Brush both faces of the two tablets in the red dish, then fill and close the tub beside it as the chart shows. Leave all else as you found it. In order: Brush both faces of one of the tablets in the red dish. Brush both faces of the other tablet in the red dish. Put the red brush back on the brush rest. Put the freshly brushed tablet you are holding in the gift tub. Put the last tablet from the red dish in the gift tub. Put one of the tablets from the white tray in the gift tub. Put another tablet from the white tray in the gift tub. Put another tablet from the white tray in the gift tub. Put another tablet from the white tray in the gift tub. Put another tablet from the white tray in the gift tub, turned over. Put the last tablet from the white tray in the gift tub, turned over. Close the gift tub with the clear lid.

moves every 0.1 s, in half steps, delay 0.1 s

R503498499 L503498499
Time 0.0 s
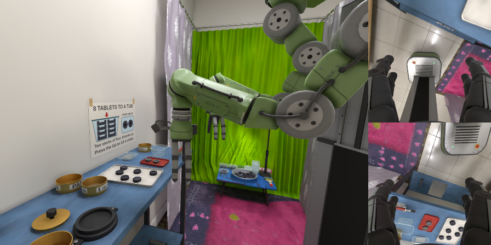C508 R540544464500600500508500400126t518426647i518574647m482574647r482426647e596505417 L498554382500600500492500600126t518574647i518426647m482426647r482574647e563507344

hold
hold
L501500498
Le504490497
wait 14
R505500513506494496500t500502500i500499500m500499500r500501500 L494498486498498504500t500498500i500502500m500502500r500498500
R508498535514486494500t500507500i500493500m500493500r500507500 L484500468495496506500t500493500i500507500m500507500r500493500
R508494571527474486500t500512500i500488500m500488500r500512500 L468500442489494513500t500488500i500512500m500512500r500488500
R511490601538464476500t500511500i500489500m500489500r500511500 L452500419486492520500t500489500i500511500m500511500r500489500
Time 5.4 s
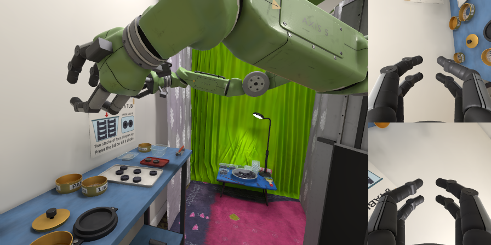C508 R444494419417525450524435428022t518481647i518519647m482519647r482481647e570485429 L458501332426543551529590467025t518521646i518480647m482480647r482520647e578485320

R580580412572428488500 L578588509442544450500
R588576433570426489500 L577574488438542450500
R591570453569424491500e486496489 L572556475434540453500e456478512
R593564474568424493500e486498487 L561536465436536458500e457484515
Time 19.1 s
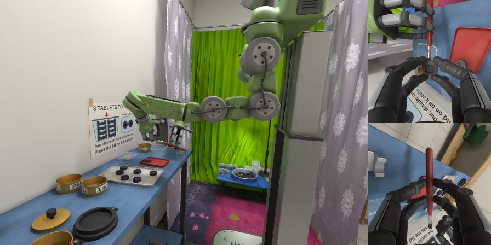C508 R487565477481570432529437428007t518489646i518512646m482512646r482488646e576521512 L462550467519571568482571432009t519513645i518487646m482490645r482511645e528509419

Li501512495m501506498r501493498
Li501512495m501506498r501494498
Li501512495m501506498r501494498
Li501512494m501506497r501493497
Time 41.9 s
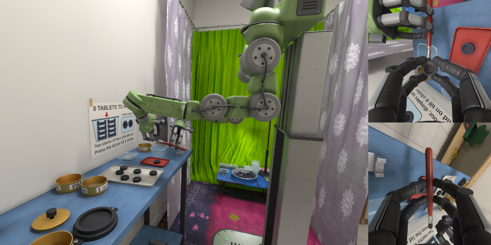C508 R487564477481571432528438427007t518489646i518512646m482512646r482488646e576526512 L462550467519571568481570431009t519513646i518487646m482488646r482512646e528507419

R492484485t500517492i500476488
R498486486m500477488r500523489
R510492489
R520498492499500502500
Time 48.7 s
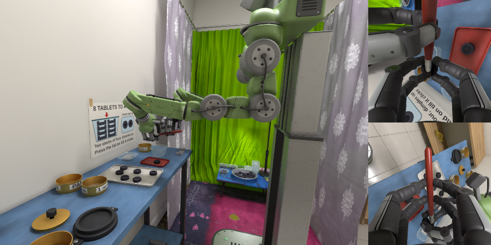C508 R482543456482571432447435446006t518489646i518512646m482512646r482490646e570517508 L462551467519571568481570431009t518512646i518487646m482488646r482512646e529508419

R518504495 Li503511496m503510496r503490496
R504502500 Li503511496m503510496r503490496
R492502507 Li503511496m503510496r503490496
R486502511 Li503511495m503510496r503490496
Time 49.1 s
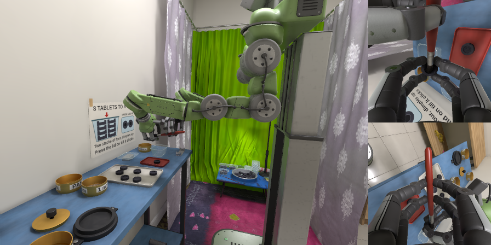C508 R485543454481571432447434446006t518489646i518512646m482512646r482490646e572518508 L463550467519571568481570431009t518512646i518487646m482488646r482512646e529508419

R489500510 Li503511495m503510496r503490496
R500498504 Li503511495m503510496r503490496
R512498497 Li503511496m503510496r503490496
R523494489 Li503511496m503510496r503490496
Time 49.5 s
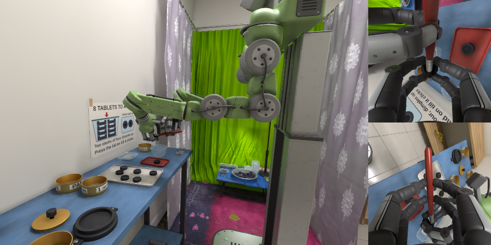C508 R482543456482571432447435446006t518489646i518512646m482512646r482490646e570517508 L462550467519571568481570431009t518512646i518488646m482488646r482512646e529508419

R531490482 Li503511496m503510496r503490496
R539488479 Li503511496m503510496r503490496
R545490480 Li503511496m503510496r503490496
R540494486 Li503511496m503510496r503490496
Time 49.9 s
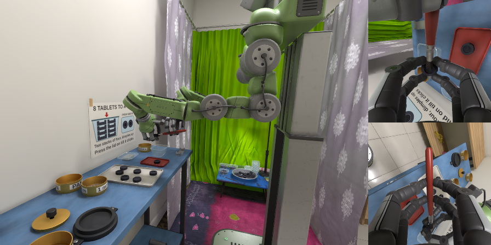C508 R488541452481571432447435446006t518490646i518512646m482512646r482490646e575517507 L463550467519571568481570431009t518512646i518487646m482488646r482512645e529508419

R530498492 Li503511495m503510496r503490496
R517500497 Li503511495m503510496r503490496
Li503511495m503510496r503490496
Li503511496m503510496r503490496
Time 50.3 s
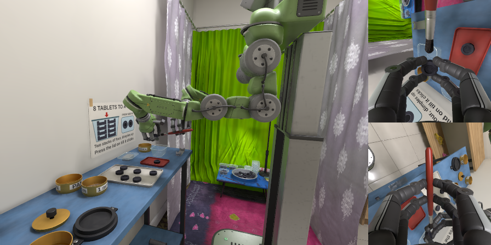C508 R494540449481571432447435446006t518490646i518512646m482512646r482490646e580518508 L463550467519571568481570431009t518512646i518488646m482488646r482512646e529508419

Li503511496m503510496r503490496
R504500506 L503500499i503511496m503510496r503490496
R513500515 L498500486i503511496m503510496r503490496
R520502527 L494502471i503511496m503510496r503490496
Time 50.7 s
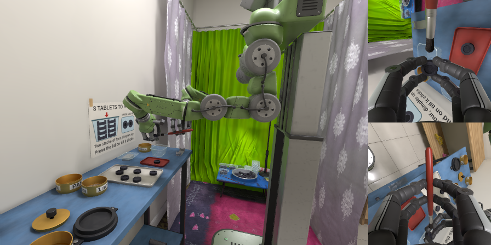C508 R494540449482571432447435446006t518490646i518512646m482512646r482490646e580517508 L462550467519571568481570431009t518512646i518487646m482488646r482512645e529508419

R527506546503492504500 L492502465i503511496m503510497r503490497
R529510559505480507500 L494502466i503511496m503510497r503490497
R518520564514462511500 L496502480i503511495m503510496r503490496
R505528563521446517500 Li503512496m503511496r503490496
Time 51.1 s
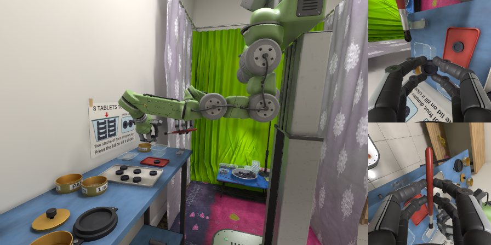C508 R499540458484572432452434442006t518490646i518512646m482512646r482490646e584517509 L461550459519571568481571432009t518512645i518487646m482488646r482511646e527507416

R497530561524438520500 L502502501i503512496m503511496r503490496
R496530560525434521500 Li503511496m503511496r503490496
R496530560525434521500 Li503512495m503511495r503490496
R497530556525436521500 Li503512495m503511495r503490496
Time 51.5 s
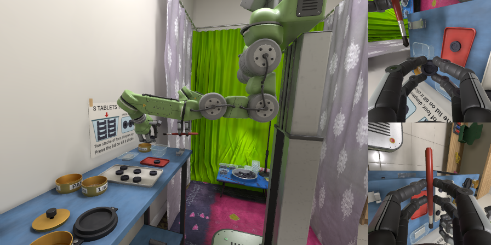C508 R499547471501581441493442419006t518490646i518512646m482512646r482490646e575515510 L460550458519571568481570431009t518512645i518487646m482488646r482511646e527507416

R497530556525436521500 Li503512495m503511495r503490496
R497530556525434521500 Li503511495m503510496r503490496
R497530556524434523500 Li503511495m503510496r503490496
R498530555524436523500i499476488m499476487r499521489e485506490 Li503511495m503510496r503490496
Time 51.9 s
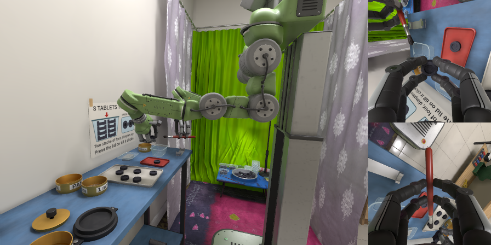C508 R498553483512591460542459419006t518490646i518512646m482512646r482490646e567514510 L460550458519571568481570431009t518512646i518488646m482488646r482511646e527507416

R500526555525436521500e495500491 Li503511496m503510496r503490496
R500524555525436521500e501510489 Li503511496m503510496r503490496e491496491
R501526554524436523500 Li503511496m503510496r503490496
R501530554523438522500e515528492 Li503511496m503510496r503490496
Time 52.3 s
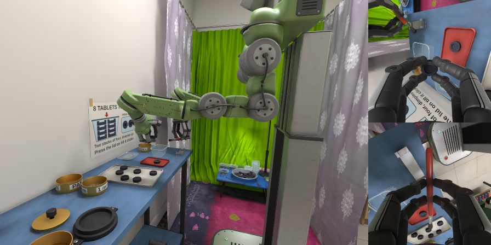C508 R497559496510598483581482445006t518490646i518512646m482511646r482489646e567516510 L460550458519571568481570431009t518512646i518487646m482488646r482511646e527506416

R500528542519452516500 Li503511496m503510496r503490496e486506491
R501522529513468511500 Li503511496m503510496r503490496
R502514514506484505500 Li503511495m503510496r503490496
Li503512495m503510496r503490496
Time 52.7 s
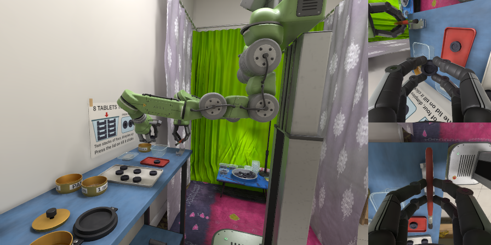C508 R496564505501600499597499477006t518490646i518512646m482511646r482489646e571523510 L460550458519571568481570432009t518512646i518487646m482488646r482511646e527507416

Li503512495m503511496r503490496
Li503511496m503510496r503490496
Li503511496m503511496r503490496
R504512502499498502500 Li503511496m503511496r503490496
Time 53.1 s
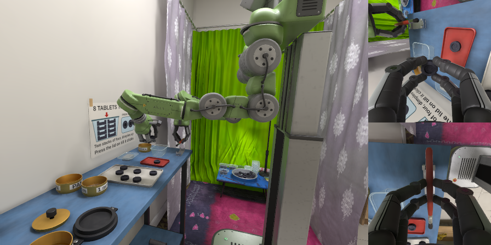C508 R496565506500600500598500479006t518490646i518512646m482511646r482489646e572524509 L460550458519571568481570431009t518512646i518487646m482488646r482511646e527507416

R502524501 Lt499493497i503511495m503511495r503490495
R501536503500498500500 Li503511495m503511495r503490495
R501544503500496500500 Li503511495m503511495r503490496
R502542501 Li503511496m503510496r503490496
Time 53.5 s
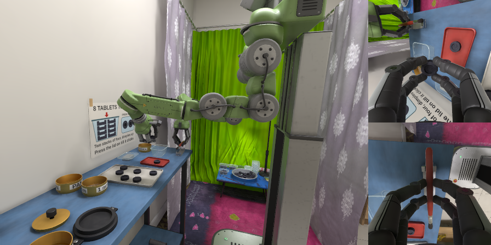C508 R496571506500600500598500480006t518490646i518512646m482511646r482489646e572527509 L460550458519571568481570431009t518513646i518488646m482488646r482511646e527507416

R502532501501500503500 Li503511496m503510496r503490496
R502520501 Li503511496m503510496r503489496
R504514502t500512495i499482492m499482492r499517493 Li503511496m503510496r503490496
Rt500504499i500493498m500494498r500506498 Li503511496m503510496r503490496
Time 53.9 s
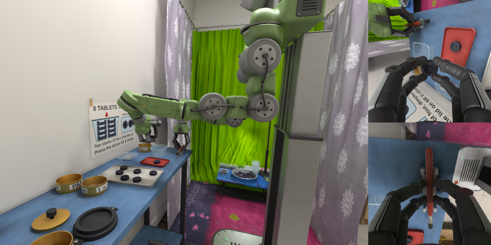C508 R496577505499600500598501481006t518490646i518512646m482511646r482489646e573530509 L460550458519571568481570431009t518513646i518488646m482488646r482512646e527507416

R503504504t500499500i500501500m500501500r500499500 Li503511496m503510496r503490496
R501504503t500499500i500501500m500501500 Li503511496m503510496r503489496
Rt500499499i500502499m500502499r500499499 Li503511496m503510496r503489496
Rt500498499i500502499m500502499r500498499 Li503511496m503510496r503490496
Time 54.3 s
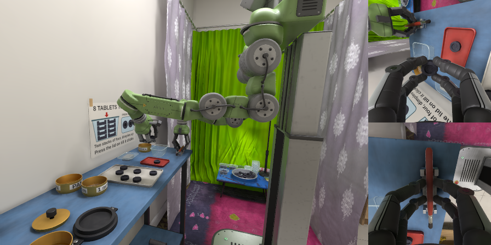C508 R496577506499600500598501481010t518487647i518514647m482514646r482487647e573531509 L460550458519571568481570431009t518513646i518488646m482488646r482512646e527507416

Rt500495500i500505500m500505500r500494500 Li503511496m503510496r503490496
Rt500494500m500505500 Li503511496m503510496r503490496
Rm500504501 Li503511496m503510496r503490496
R504500502t500498500 L503502504i503511496m503510496r503490496
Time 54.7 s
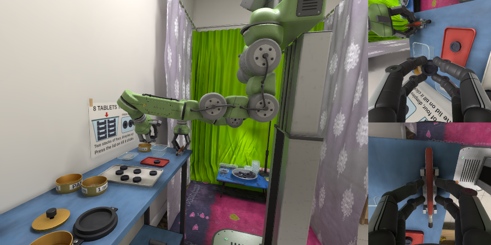C508 R496577505499600500598501481020t518482646i518518646m482518646r482482646e573531509 L460550458519571568481570431009t518513646i518488646m482488646r482512646e527507416

R504490502 L505504513492500503500i503511496m503510496r503490496
R503476504 L507506528482500505500i503511496m503510496r503490496
R503458508 L510510545468500507500i503511495m503510496r503490496
R505446518 L512514559456500512500i503511495m503510496r503490496
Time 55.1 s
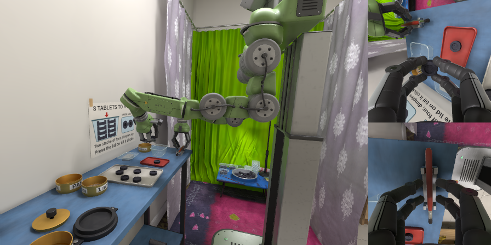C508 R496573506499600500598501481021t518481646i518519647m482519647r482481646e573529509 L461552462517577561480563425009t518513646i518488646m482488646r482512646e527507418

R511452541 L511516565451498514500i503511495m503510496r503490496
R516466563 L513518566451498514500i503511496m503510496r503489496
R519484580e497480510 L512518568451498514500i503511496m503510496r503489496
R521496590 L510518567451498514500i503511496m503510496r503490496e487494558
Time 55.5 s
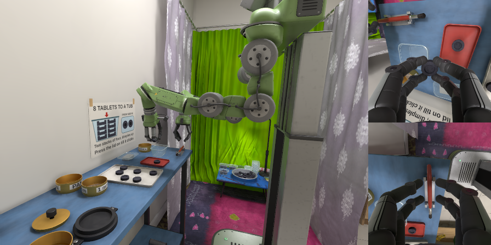C508 R498564515499600500598501481021t518481646i518519647m482519647r482481646e573525511 L462556475509595529476531408009t518513646i518488646m482488646r482512646e529506428

R522498593e500486513 L510518567451498514500i503511496m503510496r503490496e484494566
R521496595e498484514 L510520567449498513500i503511496m503510496r503490496
R522494593e493486514 L510518567451498514500i503511496m503510496r503489496
R523494586e492488516 L512520563454498513500i503511496m503510496r503489496
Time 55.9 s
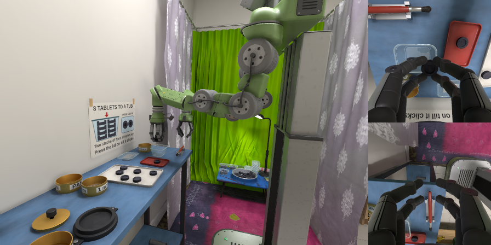C508 R502562536499600500598501481021t518481646i518519647m482519647r482481646e574522515 L464560488499600492476492403009t518513646i518488646m482488646r482512646e525503445

R518494569e492480512 L509514551465500512500i503511496m503510496r503490496e487494560
R511498545e493484505 L505508536478500509500i503511496m503510496r503490496e492500536
R506500520e496492500 L503506517488500506500i503511496m503510496r503490496e495504511
Re495496496 Li503511496m503510496r503490496e497506492
